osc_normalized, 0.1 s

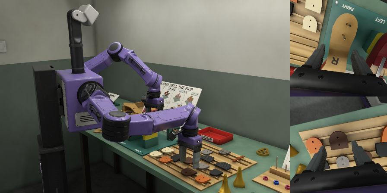R 397 -468 64, 0 0 -100, -24 97 0, 66. L 401 -112 145, 0 0 -100, -38 92 0, 68. Base. Camera -201 -1443 621, 37 90 -23, 92 -39 -3

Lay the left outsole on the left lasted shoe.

[0.000, 0.000, 0.000, 0.000, 0.000, 0.000, -0.40, -0.001, 0.003, 0.064, 0.000, 0.000, 0.000, -0.45, 0.000, 0.000, 0.000]
